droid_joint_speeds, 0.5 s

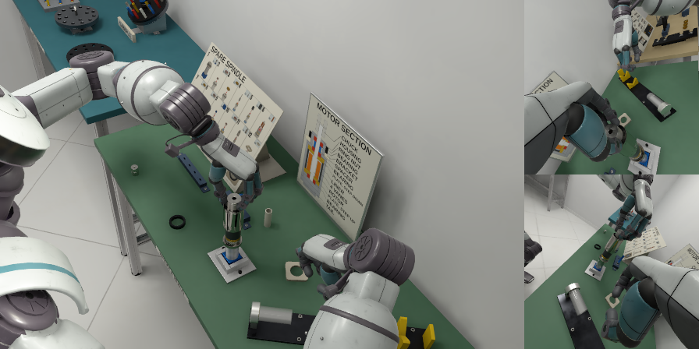R joints 75 55 -27 107 101 -93 -46, 639 -286 218, 0 1 -100, 4 100 1, 12, tips 24 35 133, 26 81 135, 9 55 93. L joints 103 40 -64 129 65 -78 40, 591 -21 258, -1 -4 -100, -72 70 -2, 23, tips 23 -33 153, 35 -76 155, 9 -77 154. Torso joints 391. Base. Camera 162 -707 1143, 42 57 -70, 84 -54 7

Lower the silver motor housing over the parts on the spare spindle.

[0.00, 0.00, 0.00, 0.00, 0.00, 0.00, 0.00, 0.89, 0.000, 0.000, 0.000, 0.000, 0.000, 0.000, 0.000, 0.000, 0.000, -0.04, 0.01, -0.02, 0.01, -0.04, 0.02, -0.01, 0.93, 0.000, 0.000, 0.000, 0.000, 0.000, 0.000, 0.000, 0.000, 0.000, 0.000, 0.000, 0.000, 0.000]
